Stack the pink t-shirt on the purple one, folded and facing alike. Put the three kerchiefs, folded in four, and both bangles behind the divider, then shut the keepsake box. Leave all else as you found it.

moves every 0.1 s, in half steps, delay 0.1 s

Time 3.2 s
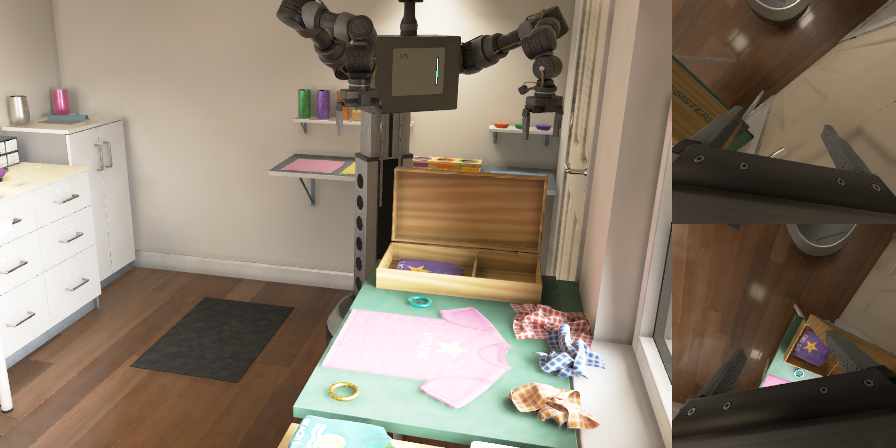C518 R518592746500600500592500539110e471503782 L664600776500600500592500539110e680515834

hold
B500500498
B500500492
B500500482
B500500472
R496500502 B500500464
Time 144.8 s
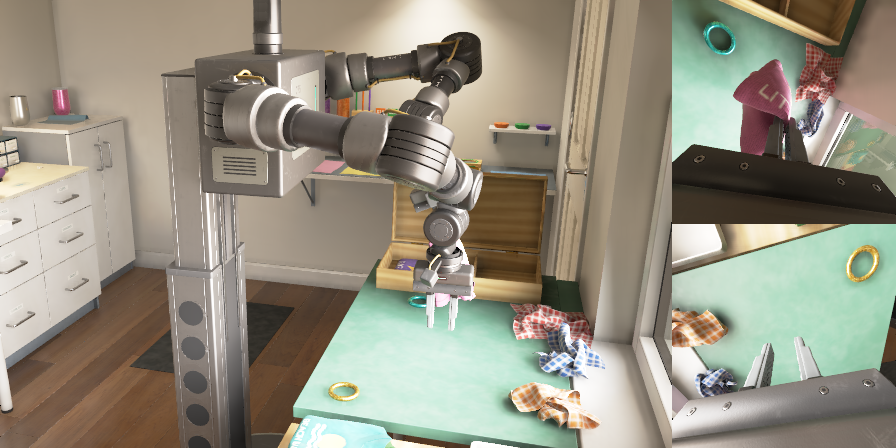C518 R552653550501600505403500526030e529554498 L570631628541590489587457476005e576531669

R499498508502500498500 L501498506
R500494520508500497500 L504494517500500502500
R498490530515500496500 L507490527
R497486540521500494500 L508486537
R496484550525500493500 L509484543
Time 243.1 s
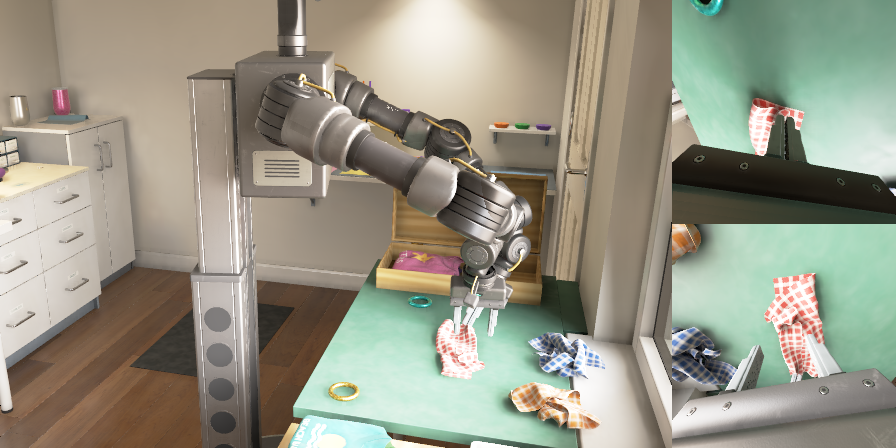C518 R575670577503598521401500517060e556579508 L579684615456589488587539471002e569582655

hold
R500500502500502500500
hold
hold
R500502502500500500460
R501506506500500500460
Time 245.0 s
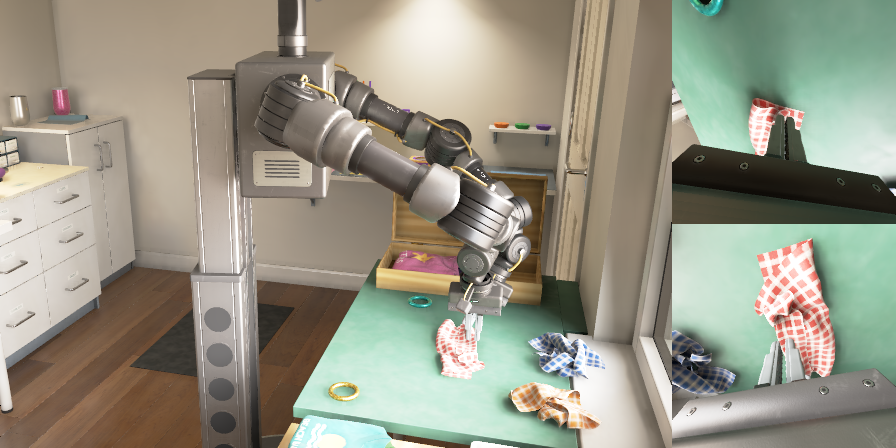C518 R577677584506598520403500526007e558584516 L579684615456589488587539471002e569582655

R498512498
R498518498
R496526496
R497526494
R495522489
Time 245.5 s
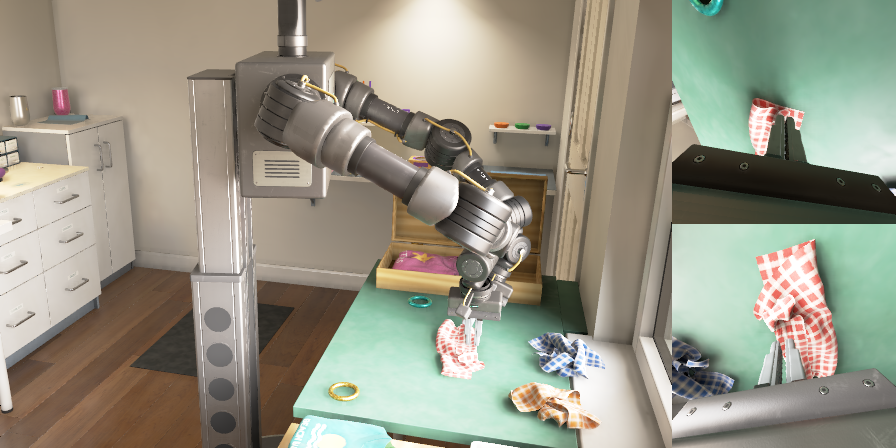C518 R576680584506598520403500526007e557586516 L579684615456589488587539471002e569582655

R494516483
R492510479
R491504475
R489502473500500500497
R489502473
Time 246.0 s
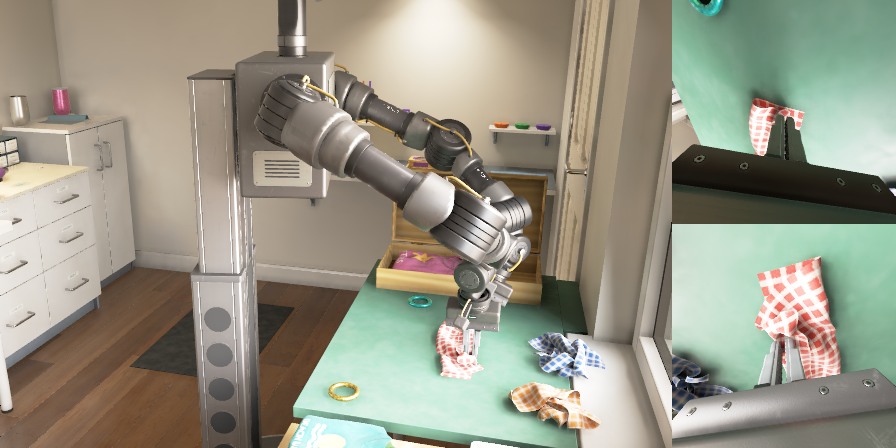C518 R575684579506598520403500526007e553588511 L579684615456589488587539471002e569582655

R489504473
R489504473500500500506
R489504473
R487506474e490494481
R487506474
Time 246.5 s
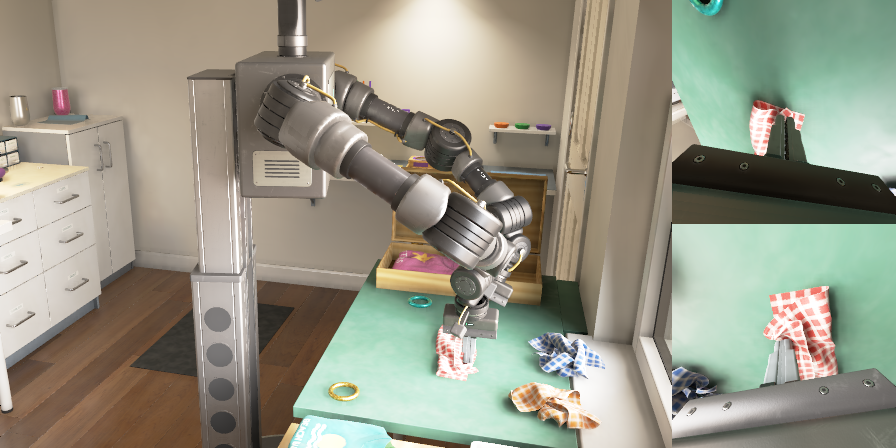C518 R572685572506598520403500526005e550588505 L579684615456589488587539471002e569582655

R487504474
R487502472
R485504472
R487502474
R487502474
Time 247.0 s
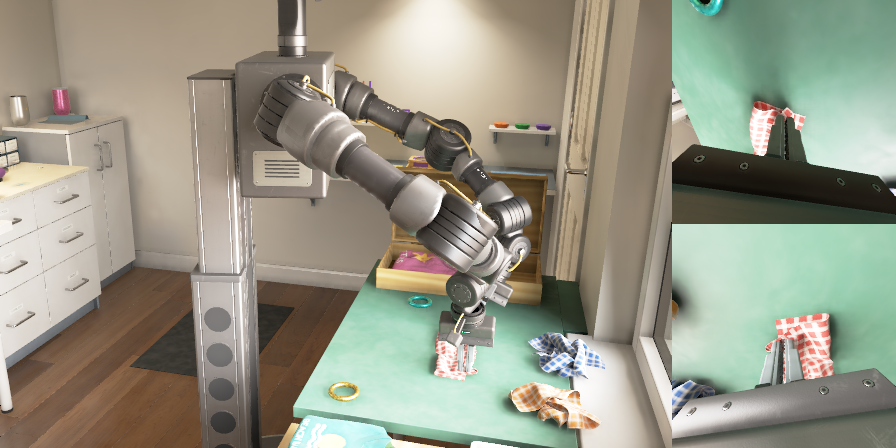C518 R569686566506598520403500526005e547587501 L579684615456589488587539471002e569582655

R489498475
R491494477
R494480483
R495466493
R497454506498500502500
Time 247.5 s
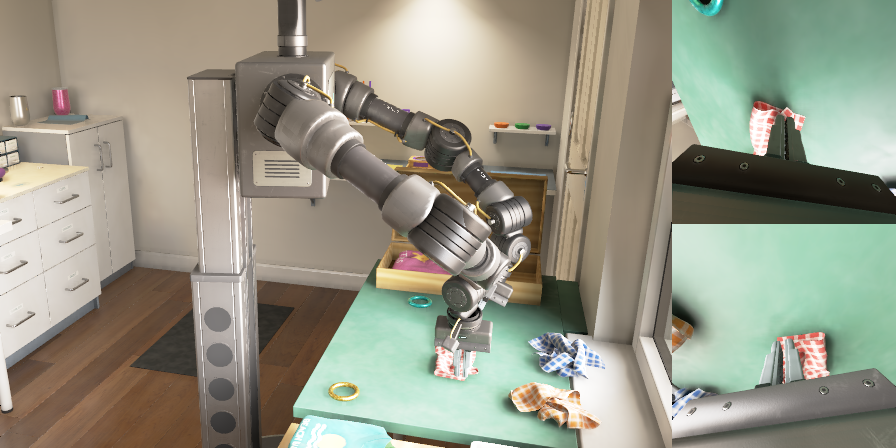C518 R566684560506598520403500526005e543585495 L579684615456589488587539471002e569582655

R500448516496500502500
R506444531494500501500
R508446537492500501500e546466538
R508452537492500503500
R506460531494500503500
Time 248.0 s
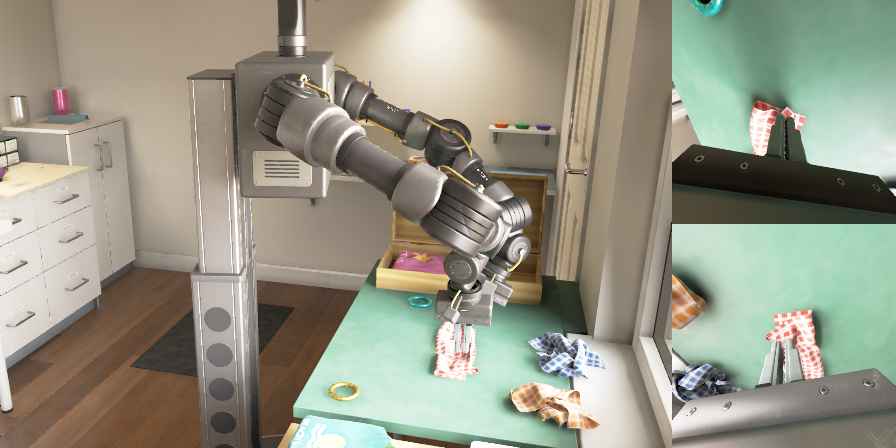C518 R567671565505598517403500526005e549578498 L579684615456589488587539471002e569582655

R504474521
R503486510
R500494504498500500500
R500498500
hold
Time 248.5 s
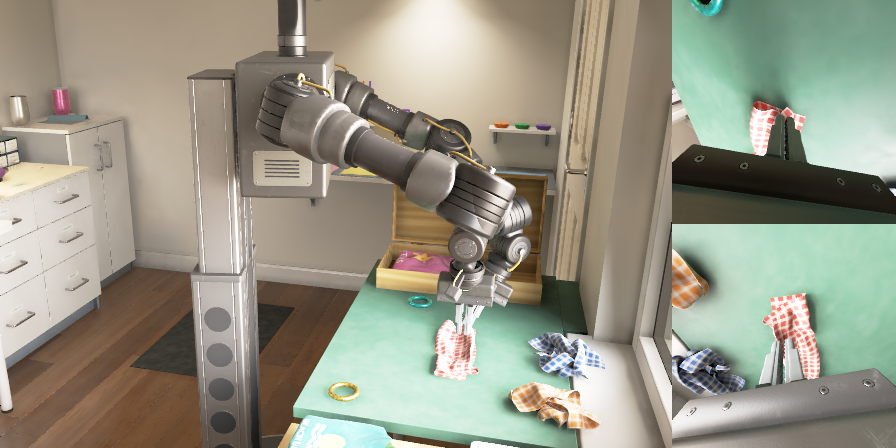C518 R568665569504599514403500526005e555574504 L579684615456589488587539471002e569582655

hold
hold
R500500500500500500540
R500500500500500500540
R500500502500500500540
R500500500500500500540
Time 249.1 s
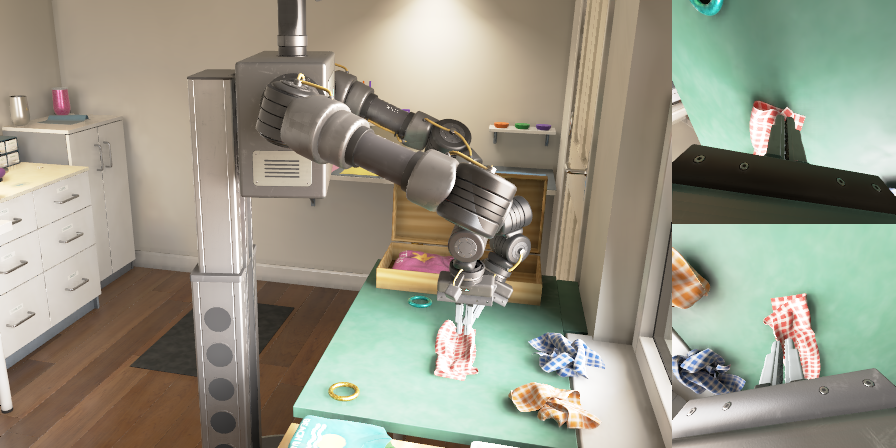C518 R568665569504599513403500526013e555574504 L579684615456589488587539471002e569582655

R500500500500500500540
R500500500500500500535
hold
hold
hold
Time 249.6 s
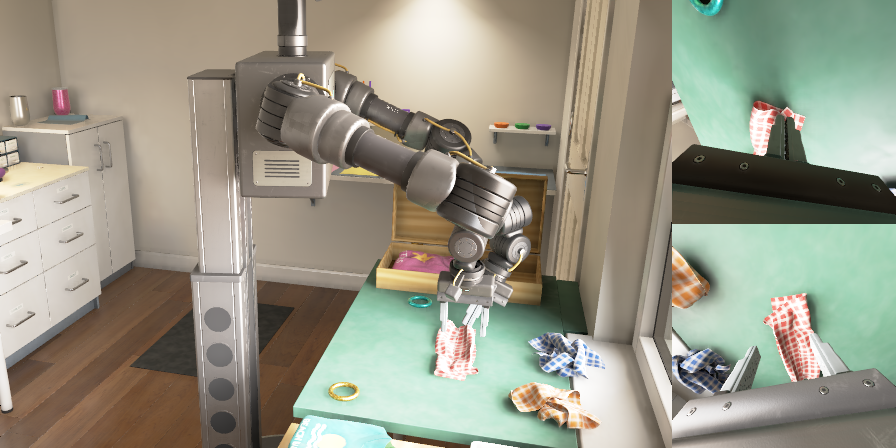C518 R568665569504599513403500526070e555574504 L579684615456589488587539471002e569582655

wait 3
R498502502500500500460
R494504503502500500460
R485512508502500500460
R478520514504500500460
R472528519504500500464
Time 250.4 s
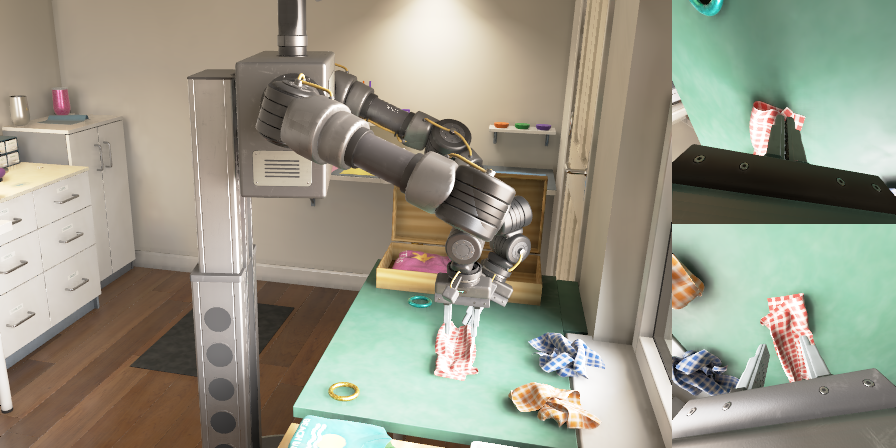C518 R566667571504599514403500526036e555575504 L579684615456589488587539471002e569582655

R471532521504500498500
R474538517
R482542512
R489542505502500500500
R496536504
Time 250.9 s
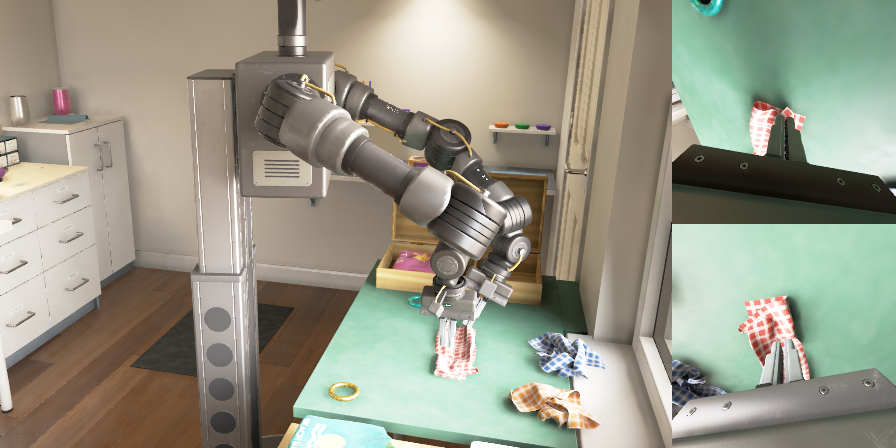C518 R560676574504599517403500526004e552584506 L579684615456589488587539471002e569582655

R498526500
R500514502
R500504500
hold
hold
R500500500 L500500500500500500512
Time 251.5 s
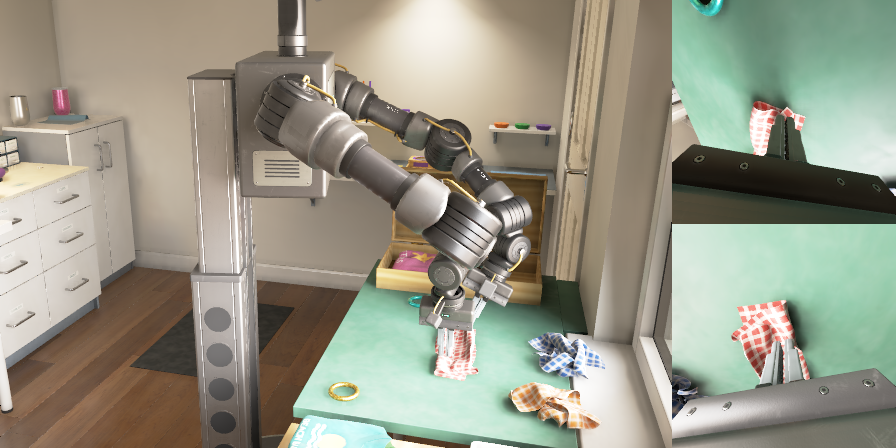C518 R560681575504598517403499526004e550588506 L579684615456589488587539471002e569582655

hold
hold
hold
hold
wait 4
R500504500 L498502500498500496500
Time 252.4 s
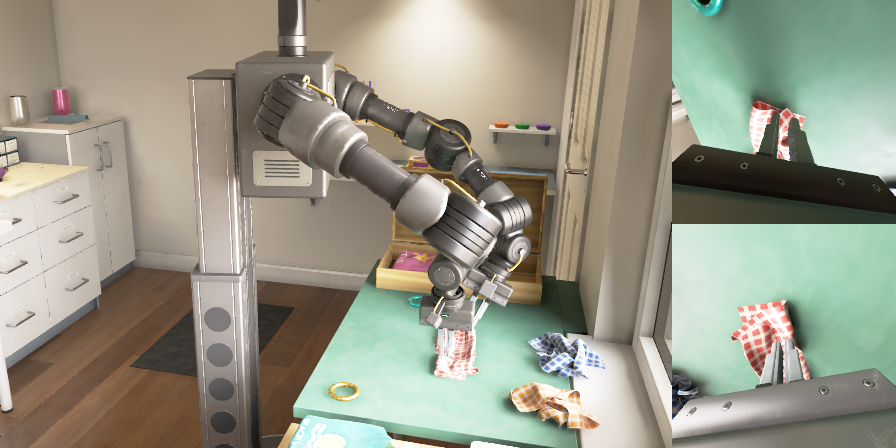C518 R560681575504598517403499526004e550588506 L579684615456589488587539471014e569582655

R502510500 L496502500497498490500
R504514500498498500500 L494502499496496483500
R508514499 L496502498494496479500
R512514497 L498502496495498477500
R519510494 L503502494496498479500
